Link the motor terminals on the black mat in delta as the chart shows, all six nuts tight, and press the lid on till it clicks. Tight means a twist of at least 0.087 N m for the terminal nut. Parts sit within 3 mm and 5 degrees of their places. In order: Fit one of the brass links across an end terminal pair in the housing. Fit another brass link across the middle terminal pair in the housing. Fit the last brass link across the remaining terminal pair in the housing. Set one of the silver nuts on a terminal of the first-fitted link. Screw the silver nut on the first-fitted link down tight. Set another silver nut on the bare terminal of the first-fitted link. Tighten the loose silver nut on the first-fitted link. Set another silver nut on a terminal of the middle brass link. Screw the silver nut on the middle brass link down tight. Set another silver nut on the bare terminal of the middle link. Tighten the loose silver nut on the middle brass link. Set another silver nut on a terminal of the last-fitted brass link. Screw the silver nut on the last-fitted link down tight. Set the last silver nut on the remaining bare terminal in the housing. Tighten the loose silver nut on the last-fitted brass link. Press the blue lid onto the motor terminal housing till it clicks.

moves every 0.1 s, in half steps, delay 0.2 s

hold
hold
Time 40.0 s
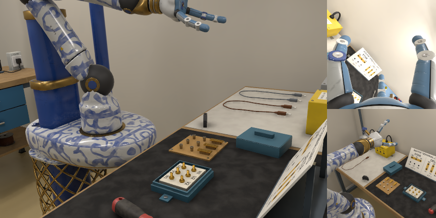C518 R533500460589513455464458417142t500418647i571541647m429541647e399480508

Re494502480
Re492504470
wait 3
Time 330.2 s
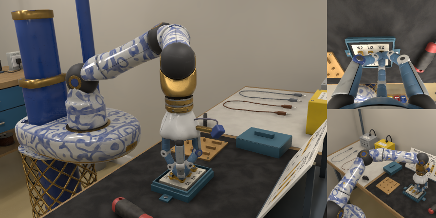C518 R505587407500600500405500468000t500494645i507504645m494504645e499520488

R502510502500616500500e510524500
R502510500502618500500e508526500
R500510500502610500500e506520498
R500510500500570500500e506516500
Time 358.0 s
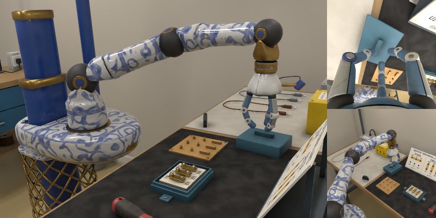C518 R567580459499600499431499427034t500475647i522512647m478513647e506525512

hold
hold
R500504502
R500508504500498500500
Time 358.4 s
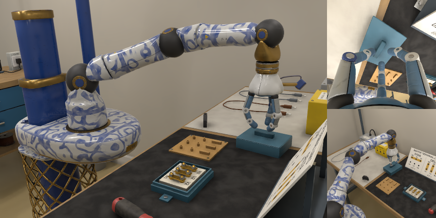C518 R567581459500600500435500424034t500475647i522512647m478513647e506525512

R500516504
R500520500
R500524500
R500522500
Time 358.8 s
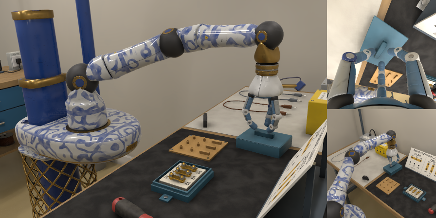C518 R568583460500600500435500424034t500475647i522512647m478513647e506526513

R500516500
R500510498
R500506500
hold
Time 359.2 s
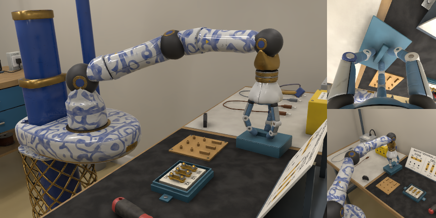C518 R568587460500600500435500424034t500475647i522512647m478513647e507527514

hold
Rt500505500i495497500m504497500
hold
Rt500506500m504497500
Rt500506500i495497500m504498500
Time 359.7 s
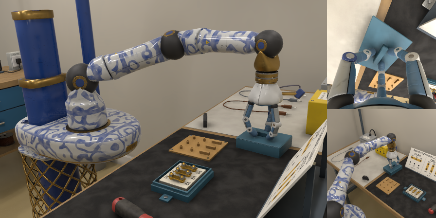C518 R568587460500600500435500424030t500477647i520512647m480512647e507527514

Ri495497500m505498500
Rt500510495i487492493m513493493
Rt500518490i477486485m522487486
Rt500518490m519487487
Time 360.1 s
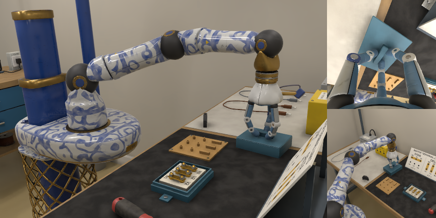C518 R568587460500600500435500424021t500482647i516510647m485510647e507527514

Rt500515493i488488492m510488493
Ri494489495m505489496
Rt500513494i496489496m503489497
Rt500513494i497489496m502489497
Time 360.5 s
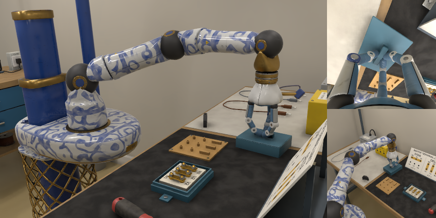C518 R568588460500600500435500424009t500484646i507508643m493509643e507527514

Rt500512494i499490497m500490497
R500498500t500510495i501491498m498491498
R500494500i503492499m497492499
R498482500m496493500
R498468500t500510496i495495497m504496497
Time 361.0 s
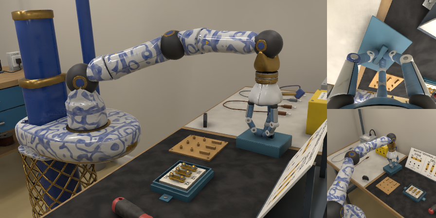C518 R568587460500600501435500424010t500482646i508507644m492507644e507527513

R498456498498502500500t500511495i494495496m505495496
R494448494500508500500
R480452488500518500500m504495497e494482496
R464466476500532500500i496494497e494484506
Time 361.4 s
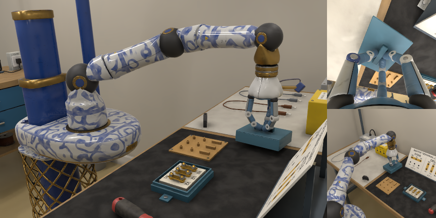C518 R567581460500600500434500424010t500482647i507507643m493507643e505524512

R448484465500540500500e496486512
R436494453500544500500
R429498449500544500500
R427500449500544500500
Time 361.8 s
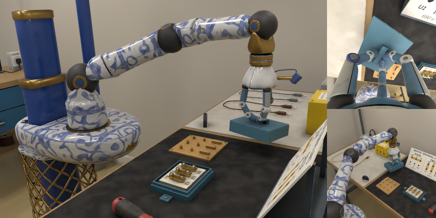C518 R559575454500600500419500442010t500482647i507507643m493507643e504520514

R427500449500544502500
R427498449500544502500e498498490
R427498449500544502500
R427498449500544500500
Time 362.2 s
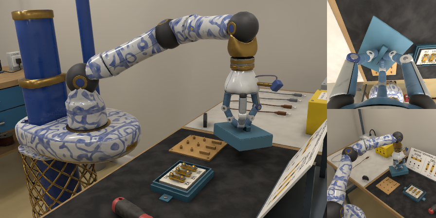C518 R544575443500600500404500471010t500482647i507507643m493507643e503518513

R427498449500544500500
R427500449498544502500e498502476
R427500449498544502500e500506472
R429500449500544502500e498506466
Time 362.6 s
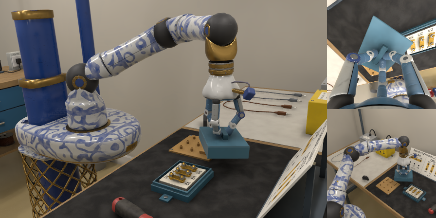C518 R529575432501600501400501503010t500482647i507507643m493507643e502517509

R429498449500544500500e496502462
R431500449500544500500e494504460
R438500457500544500500
R452502468500540502500
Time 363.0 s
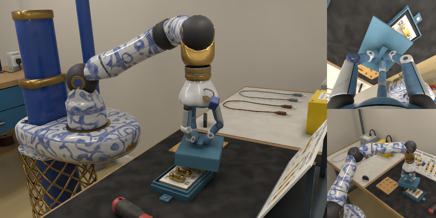C518 R514575422500600500406500534010t500482647i507507643m493507643e502518501

R472506482500528502500
R488510492
R496508498498504500500
R500504500
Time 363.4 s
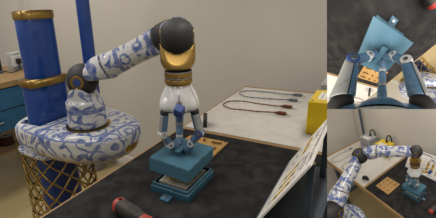C518 R505576416500600501417500556010t500482647i507507643m493507643e501519497

R500500500
hold
hold
R500502500498498496500
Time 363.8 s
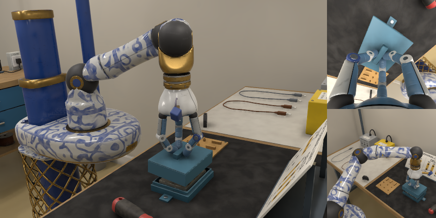C518 R505577415500600500418500557010t500482647i507507643m493507643e501519497

R500506500496498494500
R500510502494498490500
R500514502492498488500
R498514500
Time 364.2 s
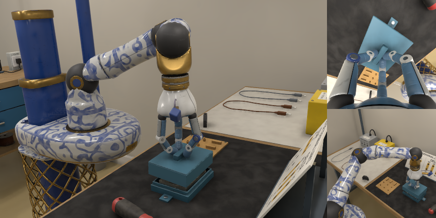C518 R505578416504600497417505556010t500482647i507507643m493507643e501518499

R500514500
R500514500
R500512500
R500510500
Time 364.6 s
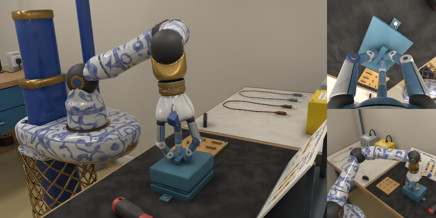C518 R505581415507600495417509555010t500482647i507507643m493507643e501518500

R500510500e504508502
Re504510502
hold
hold
